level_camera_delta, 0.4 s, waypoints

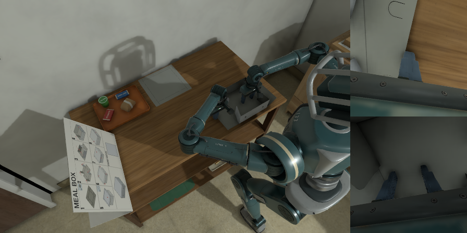R 324 1063 795, -1 100 1, -86 0 -51, 50. L 136 1062 683, 0 100 -1, -86 -1 -51, 0. Base. Camera 1075, -6 83 55, 100 8 0

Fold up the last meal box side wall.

R500504500500500500499 L514468509500500500500 B500500500
